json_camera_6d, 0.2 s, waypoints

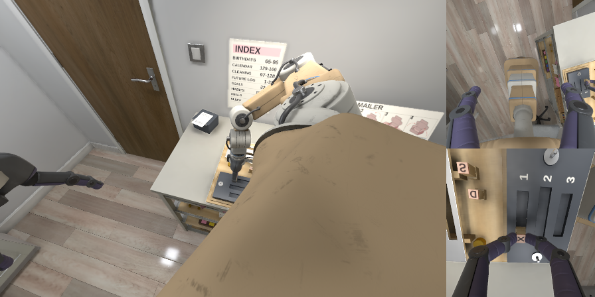R 55 123 721, -1 66 75, -24 72 -64, 8, tips 0 -12 145, 0 13 146. L -289 119 279, 0 64 77, 50 -66 56, 126, tips 0 75 146, 0 -74 147. Base. Head -60 50. Camera 699, 0 -64 -77
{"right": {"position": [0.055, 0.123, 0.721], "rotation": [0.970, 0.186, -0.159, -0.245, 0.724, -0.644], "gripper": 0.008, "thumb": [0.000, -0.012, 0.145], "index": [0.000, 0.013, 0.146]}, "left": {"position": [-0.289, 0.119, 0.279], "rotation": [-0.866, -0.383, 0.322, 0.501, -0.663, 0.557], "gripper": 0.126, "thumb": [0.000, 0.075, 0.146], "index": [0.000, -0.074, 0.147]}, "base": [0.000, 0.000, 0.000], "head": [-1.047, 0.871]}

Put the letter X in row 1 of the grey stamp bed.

{"right": {"position": [0.053, 0.125, 0.724], "rotation": [0.970, 0.189, -0.154, -0.244, 0.729, -0.640], "gripper": 0.000, "thumb": [0.000, -0.001, 0.140], "index": [0.000, -0.006, 0.138]}, "left": {"position": [-0.289, 0.119, 0.279], "rotation": [-0.866, -0.384, 0.321, 0.501, -0.664, 0.556], "gripper": 0.126, "thumb": [0.000, 0.075, 0.146], "index": [0.000, -0.074, 0.147]}, "base": [0.000, 0.000, -0.001], "head": [-1.045, 0.871]}
